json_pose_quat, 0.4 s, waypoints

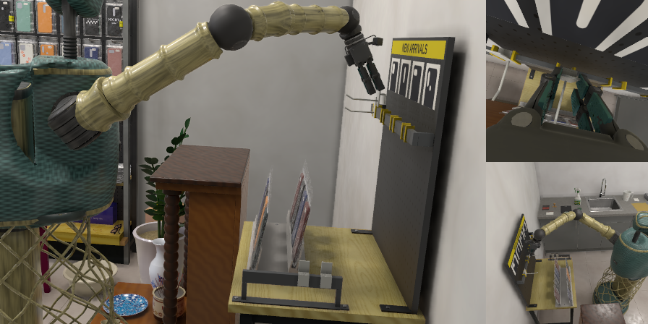R 993 -258 588, 45 -17 -88, -36 -93 0, 29. Base. Camera 97 -1779 717, 28 93 -23, 96 -28 5
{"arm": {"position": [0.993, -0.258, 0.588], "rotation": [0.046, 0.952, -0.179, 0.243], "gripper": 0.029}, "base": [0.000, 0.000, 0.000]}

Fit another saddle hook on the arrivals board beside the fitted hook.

{"arm": {"position": [1.008, -0.259, 0.587], "rotation": [0.044, 0.952, -0.173, 0.248], "gripper": 0.020}, "base": [0.000, 0.000, 0.001]}
